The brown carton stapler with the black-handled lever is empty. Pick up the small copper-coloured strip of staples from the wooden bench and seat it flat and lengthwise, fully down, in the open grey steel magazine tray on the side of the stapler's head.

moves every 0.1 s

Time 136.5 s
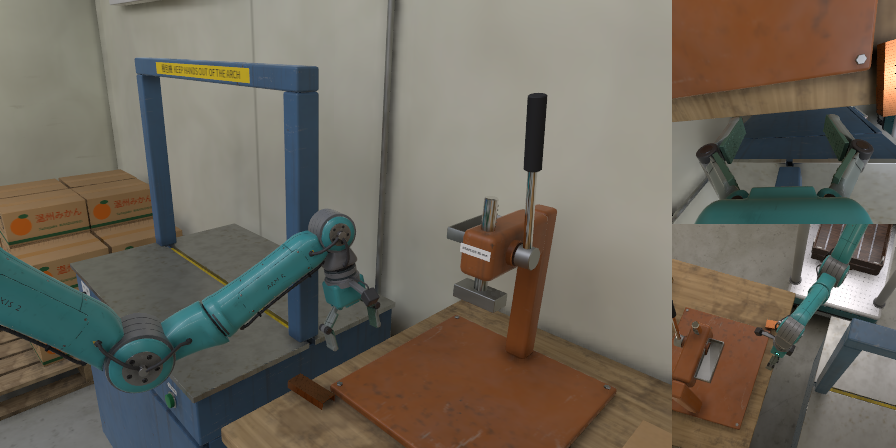C519 R513637465521598496419515443096

R499499499500500500460
R497497498502506499500
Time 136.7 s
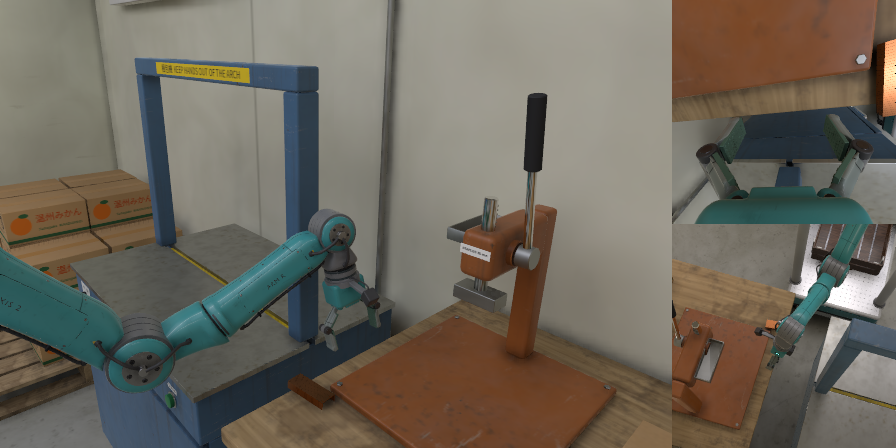C519 R513637465521598496418515444096

R494495496506516498500
R490492494510527497500
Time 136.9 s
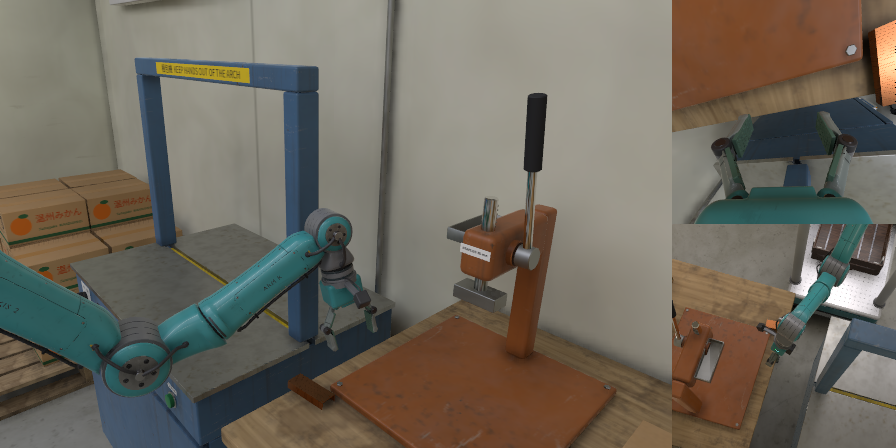C519 R512636464522597497413518454080

R487491491513537498500
R484491490515544498500
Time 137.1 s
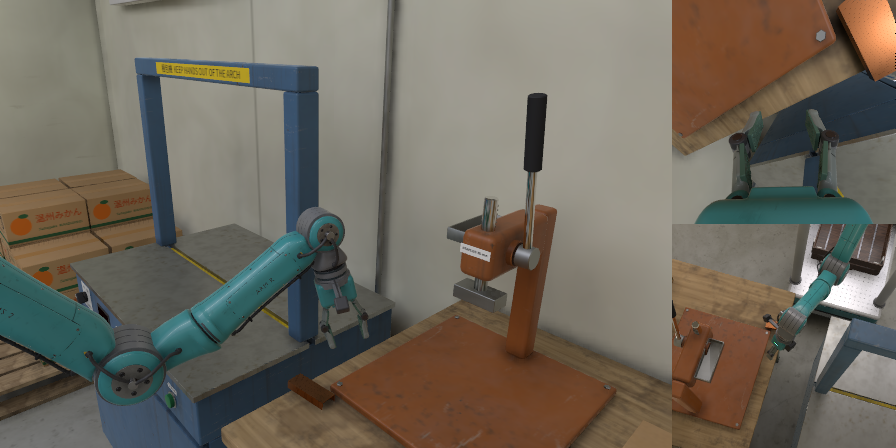C519 R508634462524597501403524490056

R484491489516547499500
R484491489517547499500
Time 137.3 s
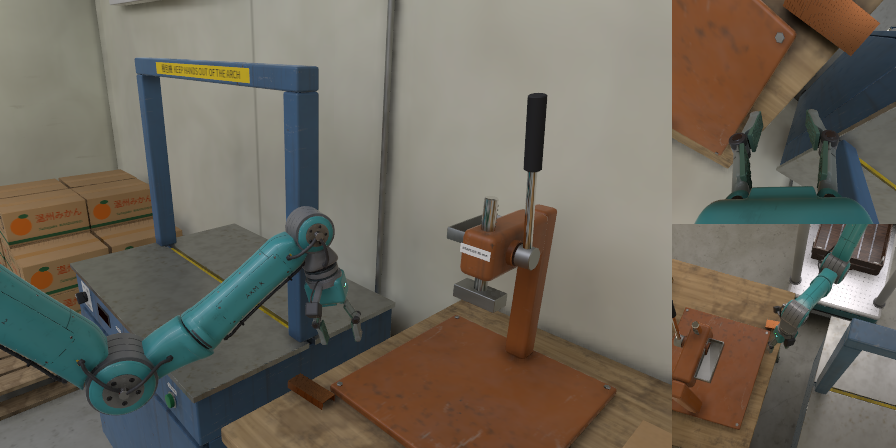C519 R505632459526596504407524528056

R484492489518547499500
R484493489518547499500
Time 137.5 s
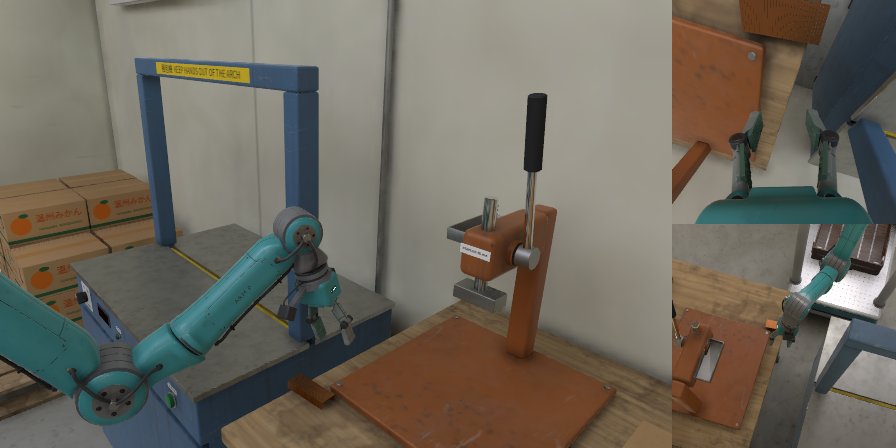C519 R501631457530595508423519561056

R485494489518546498500
R484495489515547495500
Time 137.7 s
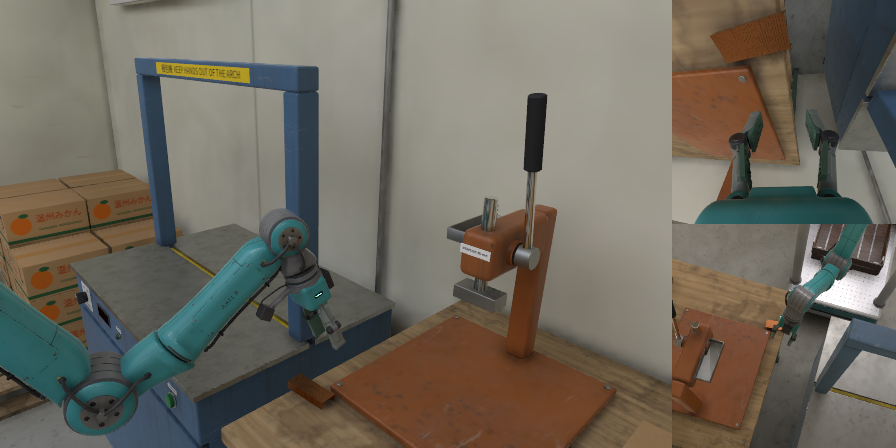C519 R498630455535593509450510586056

R483495488511548492500
R482496487509548489500
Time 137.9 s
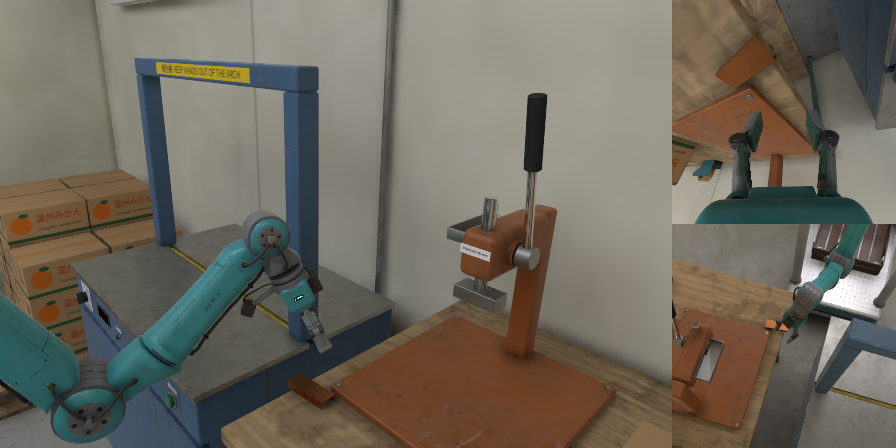C519 R495629452543590501485506599056

R483498486508548488500
R484499486508547489500
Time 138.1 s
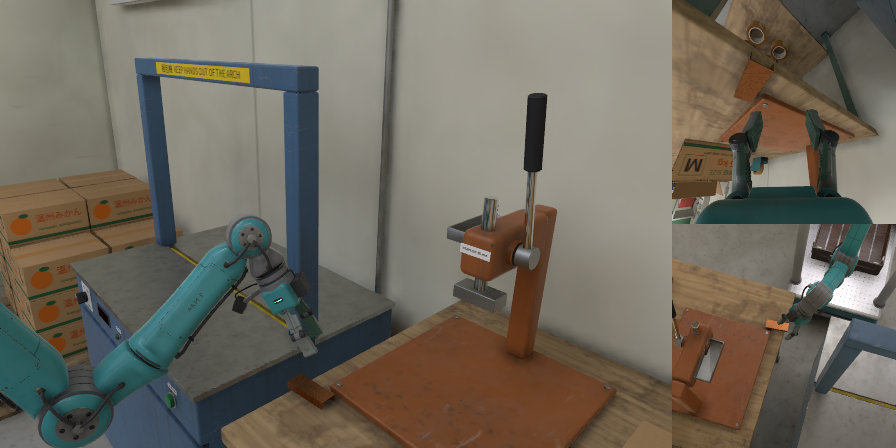C519 R491629449549586490521499598056

R484500487508545490500
R486500490507537491500
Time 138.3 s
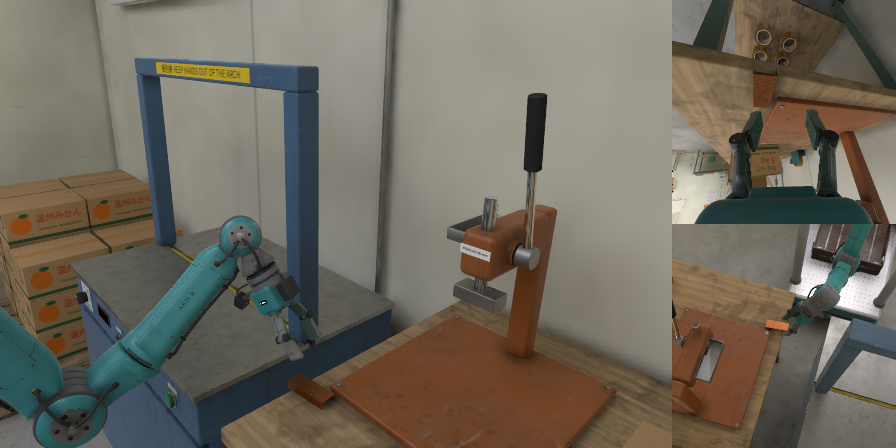C519 R488629447551584482545492589056

R490500493505527493500
R494500495503516496500
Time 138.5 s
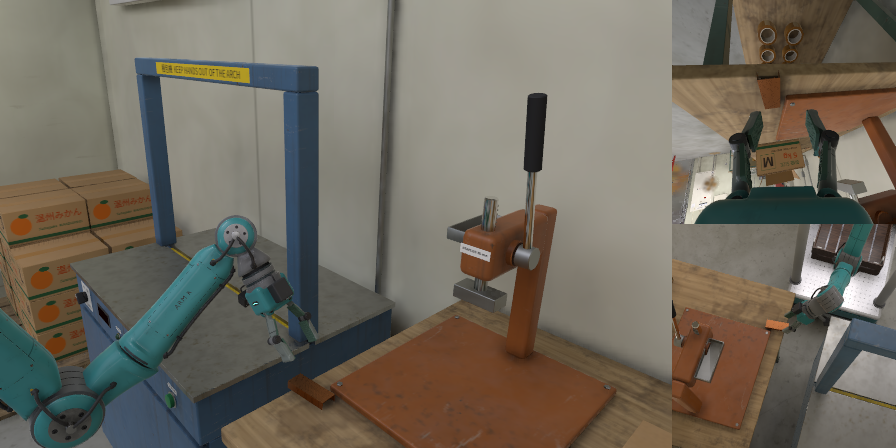C519 R486629445550582473564485575056

R497500498501507498500
hold
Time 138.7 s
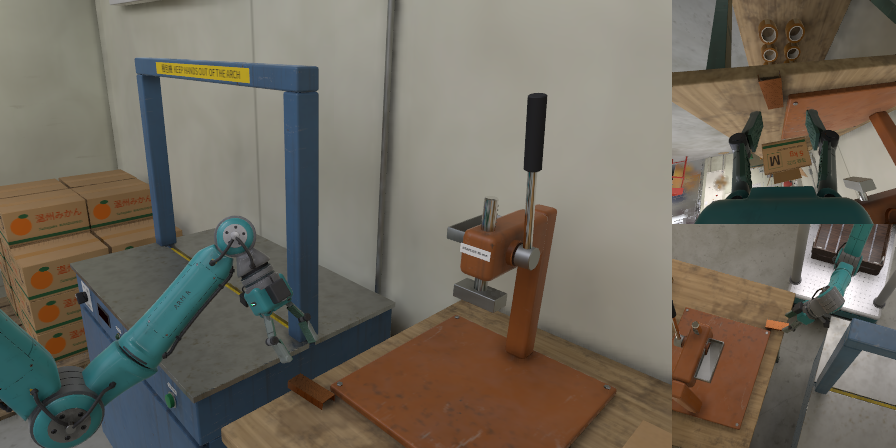C519 R486629445550582472567484573056

hold
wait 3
R499498499
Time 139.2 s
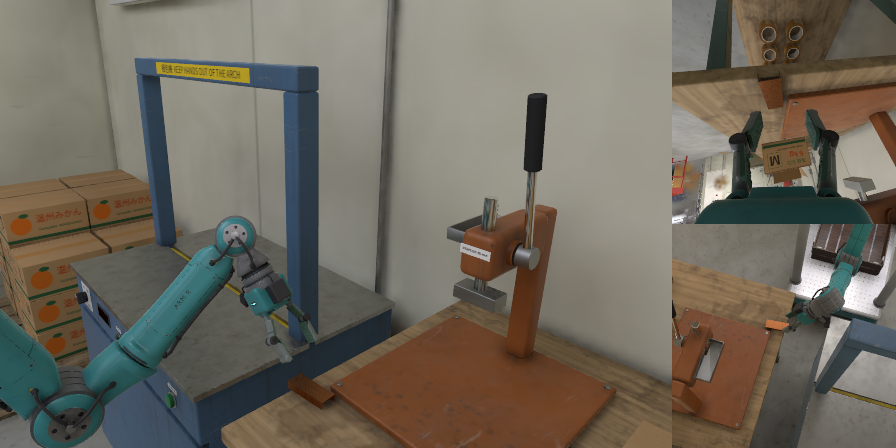C519 R486629445550582472567484573056

hold
R499498499
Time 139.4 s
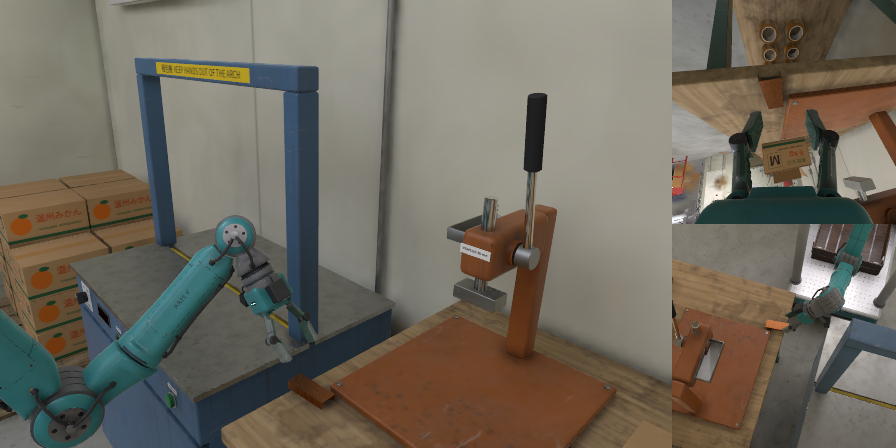C519 R486629445550582472567484573056

hold
hold
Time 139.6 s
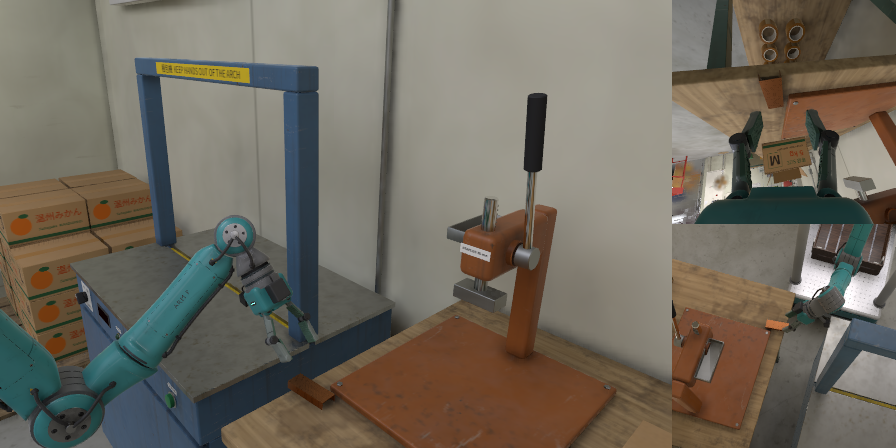C519 R485629445550582472567484573056

R500508496498500505500
R501518493496500509500
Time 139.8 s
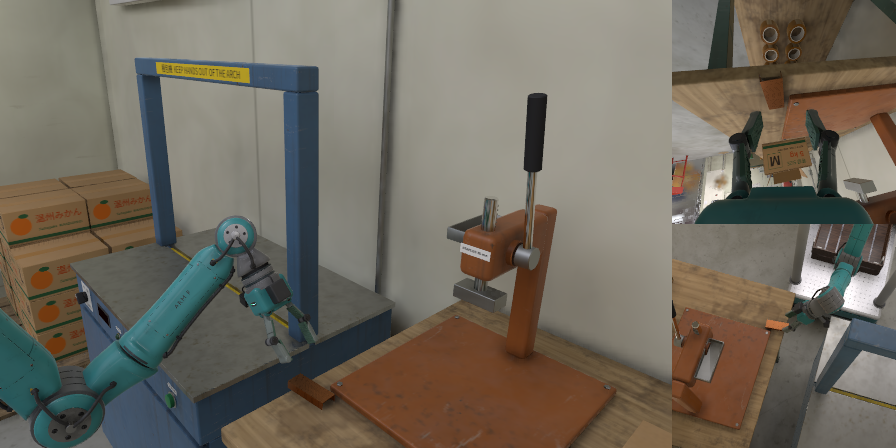C519 R486631444548583471567487573056

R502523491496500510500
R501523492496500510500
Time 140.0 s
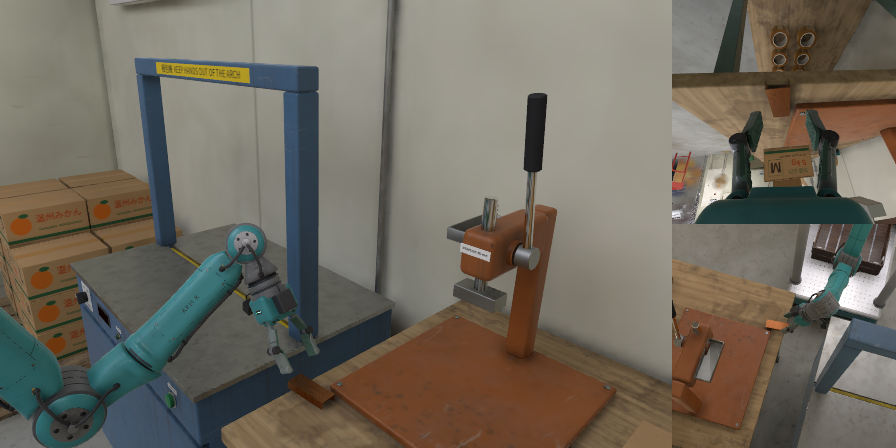C519 R486636443541585468568495573056

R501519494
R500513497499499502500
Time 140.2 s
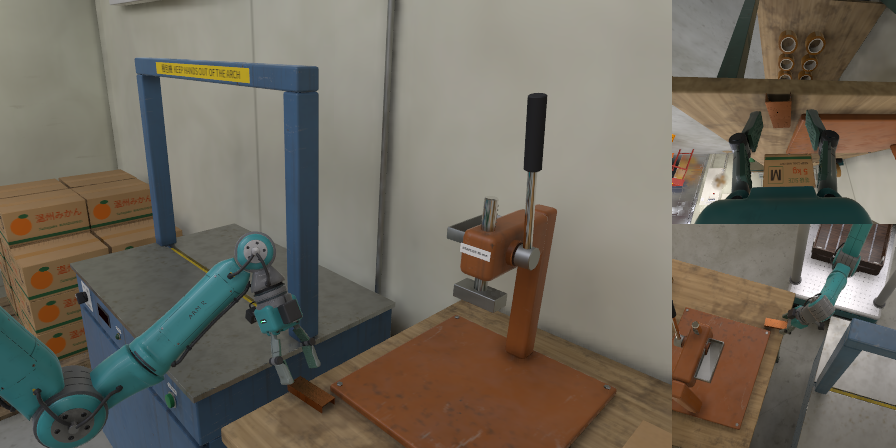C519 R486640442537586466568499573056

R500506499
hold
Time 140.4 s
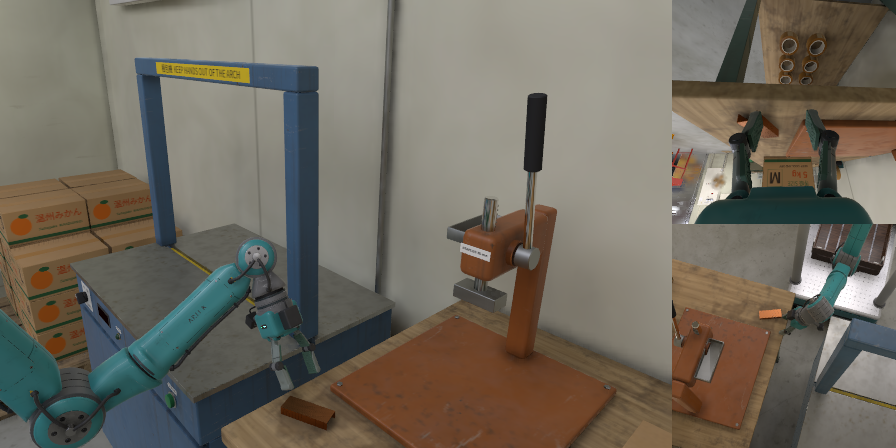C519 R487643441537587466567500574056

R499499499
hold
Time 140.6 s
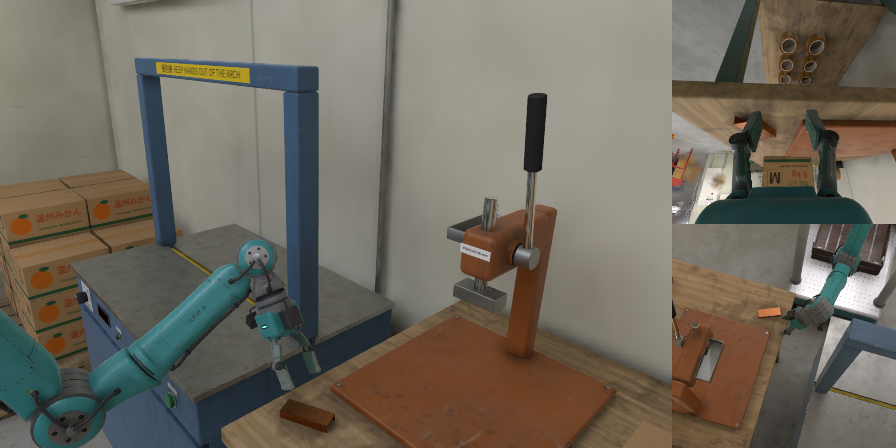C519 R487643441537587466567500574056

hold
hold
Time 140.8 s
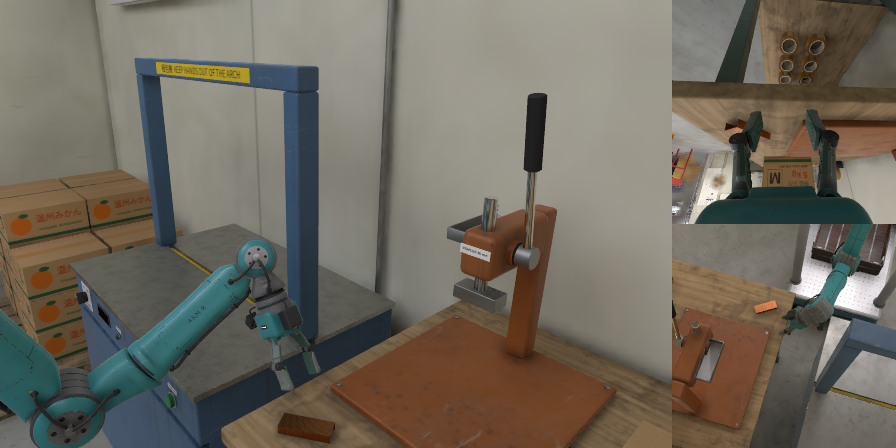C519 R487643441537587466567500574056

hold
R499487498502500496500
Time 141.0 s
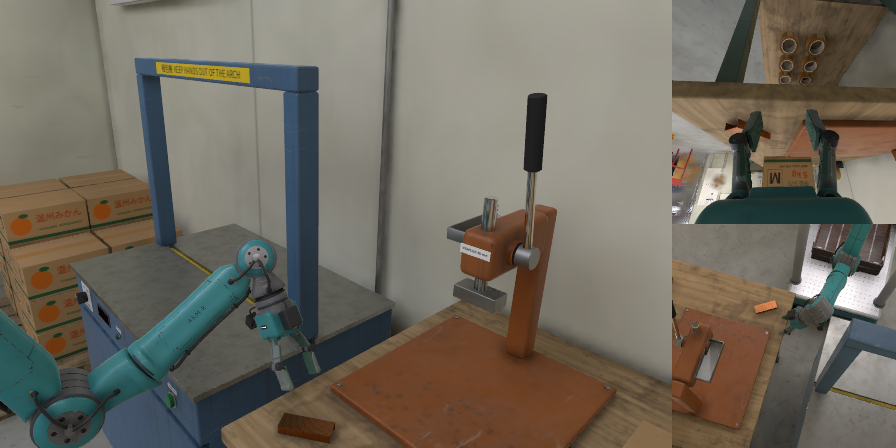C519 R487643441537587466567500574056

R499475494503499493500
R496471481503490494500
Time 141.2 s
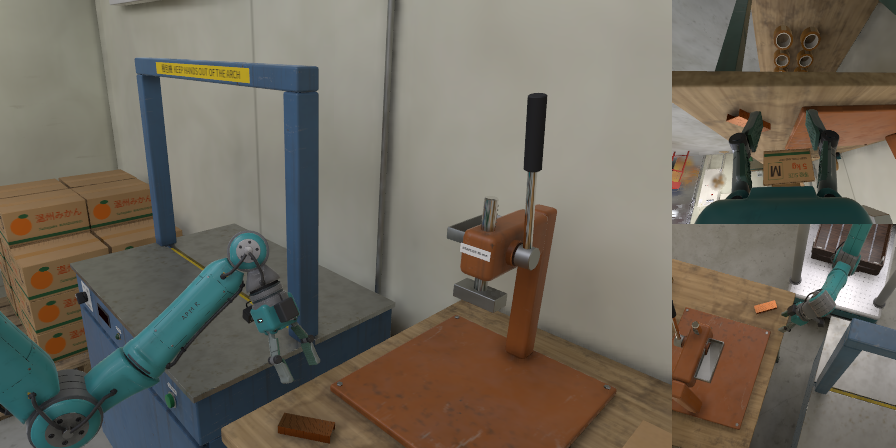C519 R486636439543585470565494576056

R493473466501479497500
R490482457499474502500
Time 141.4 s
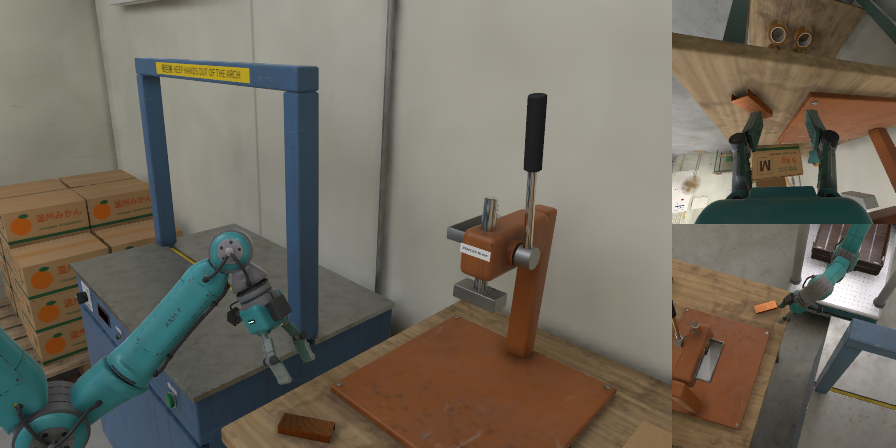C519 R485631431549585479550493586056

R489493456498474505500
R491500464498479506500
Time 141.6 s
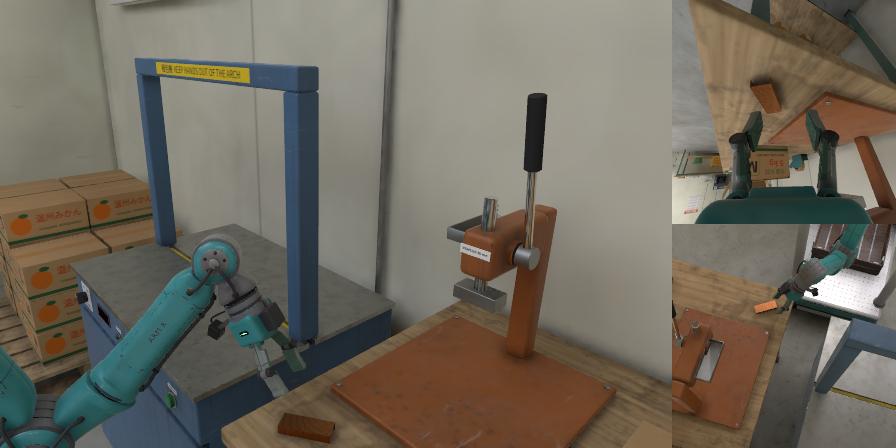C519 R482630421548586487533496594056

R494502475498486506500
R497502487499493504500
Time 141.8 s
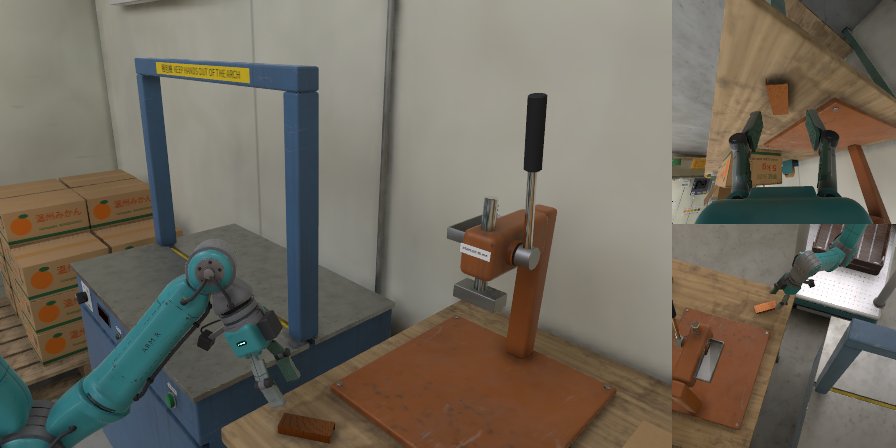C519 R482631417546588490524498597056

hold
hold
hold
